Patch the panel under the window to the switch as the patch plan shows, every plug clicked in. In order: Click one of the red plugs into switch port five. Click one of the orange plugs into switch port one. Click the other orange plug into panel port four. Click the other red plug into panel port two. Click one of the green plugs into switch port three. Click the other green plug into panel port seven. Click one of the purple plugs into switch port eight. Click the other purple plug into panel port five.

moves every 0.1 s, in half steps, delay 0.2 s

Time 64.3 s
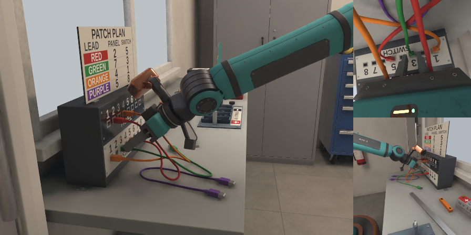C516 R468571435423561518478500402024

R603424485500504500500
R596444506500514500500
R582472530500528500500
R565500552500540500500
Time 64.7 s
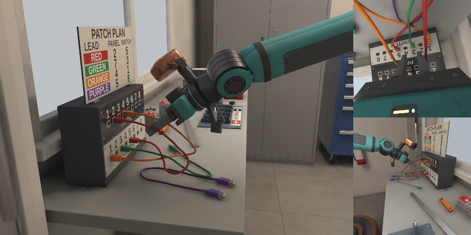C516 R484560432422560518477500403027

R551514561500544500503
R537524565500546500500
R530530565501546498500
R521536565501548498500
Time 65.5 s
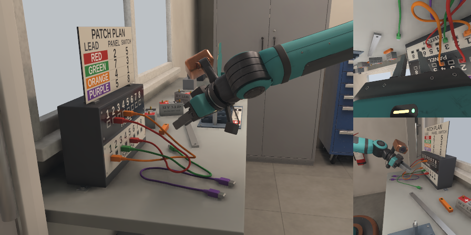C516 R500563450439561551436500423030

R498530536501528498503
R498520524501520498500
R500512516500512500500
R501506507500506500500
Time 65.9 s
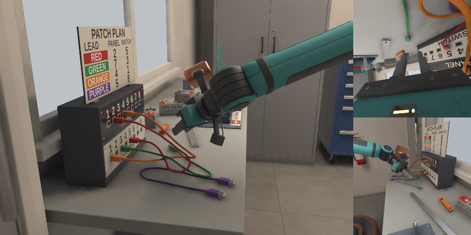C516 R500570458452561563421500439033

hold
hold
hold
R498516508
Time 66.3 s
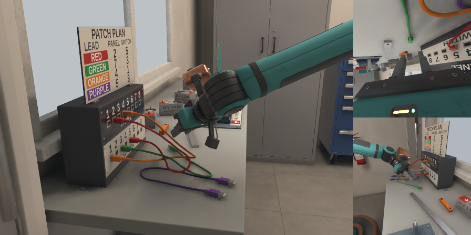C516 R500572460455561566417500444033

R494534515
R490552522
R487556523
R487550523
R488536521
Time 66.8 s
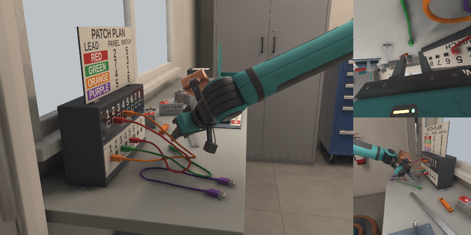C516 R498577462455561566417500444033

R490526517
R492518514
hold
R500502504
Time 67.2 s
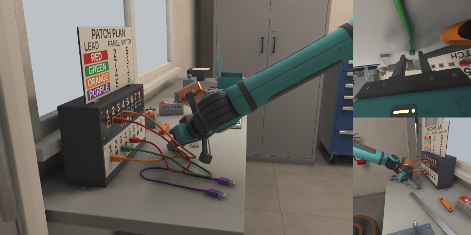C516 R496585466455561566417500444033

hold
R502498501500500500467
hold
hold
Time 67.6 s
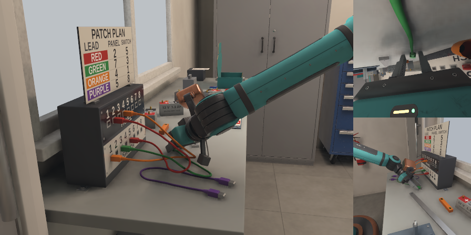C516 R495586467455561566417500444033

hold
hold
hold
R501470498500498500500
R499444497500494500500
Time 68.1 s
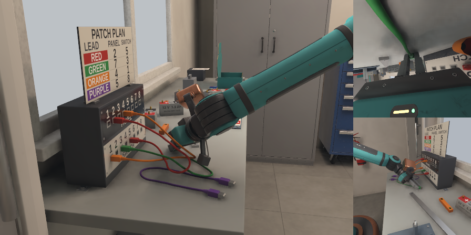C516 R495586467455561566417500444014

R498418495500482500500
R493412492499468502500
R489416491499458502500
R484422491501454503500
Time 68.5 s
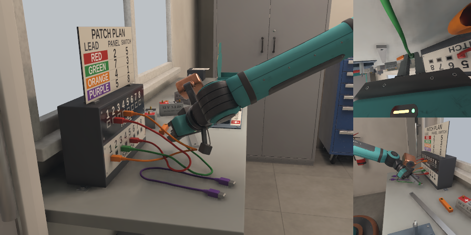C516 R495577467452561563421501439014

R482430492502454501500
R482436492502454501500
R479440493499454502500
R478444494499454502500
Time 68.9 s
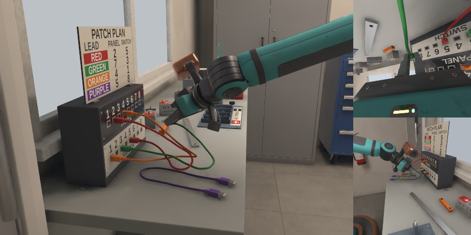C516 R492565465437561548440501420014

R478448494499456502500
R477452496501458503500
R469460498501464503500
R457472503501472503500
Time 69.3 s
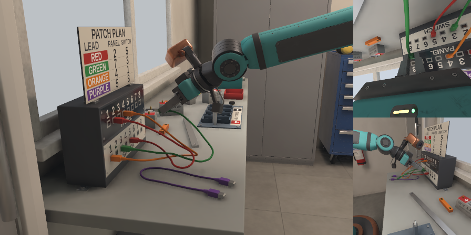C516 R488556464427561529463500407014

R454488504
R462498506500492500500
R477500503
hold
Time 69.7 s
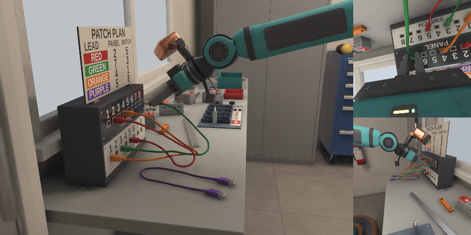C516 R481552465422560518477500403014

hold
hold
R494502499
R487506499500498500500
R481506501
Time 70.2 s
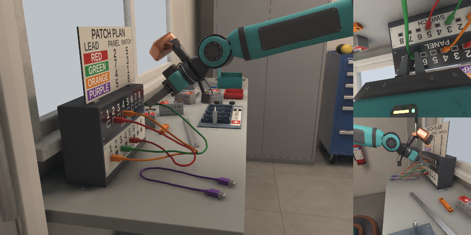C516 R479552465422561517478500402014

R485502503
R487498502
R490496501
R490498501
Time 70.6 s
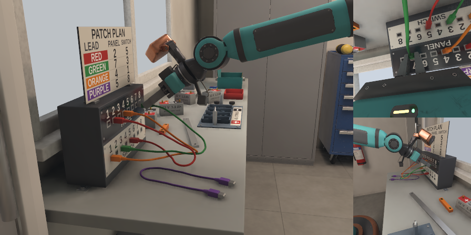C516 R476553465422561517479500402014

R487498502
R486498501
R485498503
R485498503
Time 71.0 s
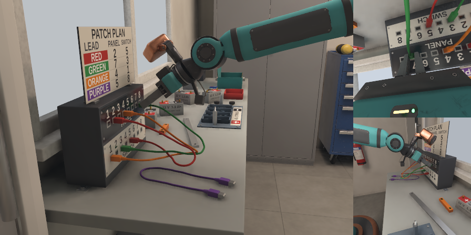C516 R474553466422561517479500402014

R483498502
R480498503
R480498503
R483498502
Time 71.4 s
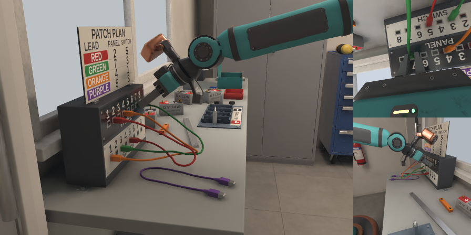C516 R473553466423561517479500402014

hold
hold
R496500500
R504500497
R506500497
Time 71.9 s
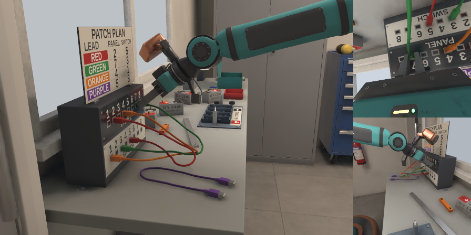C516 R472553466423562517479500402014

R506498497501500503500
hold
hold
hold
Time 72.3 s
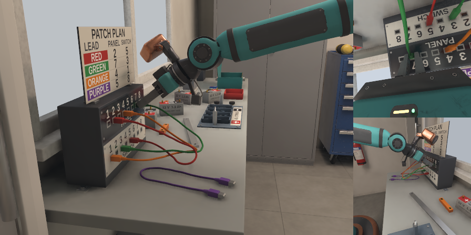C516 R472553466422560517479500402014

R503496499
hold
hold
hold
R503498499
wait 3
R503498499500500500510
hold
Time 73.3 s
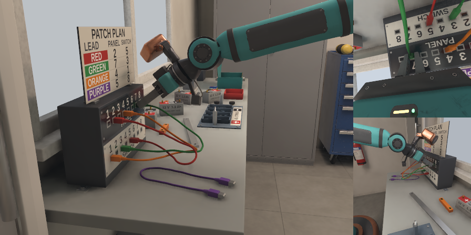C516 R472553466422560517479500402014

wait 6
R503496499
R504496497
hold
hold
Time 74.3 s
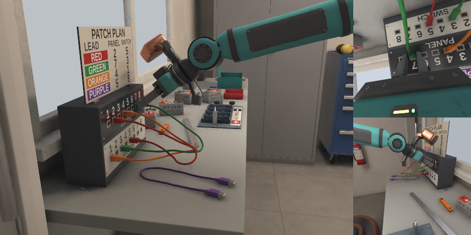C516 R472553466422560517479500402024

hold
R524482495
R546470487500496500503
R569462479500486500500
R576470472499472497500
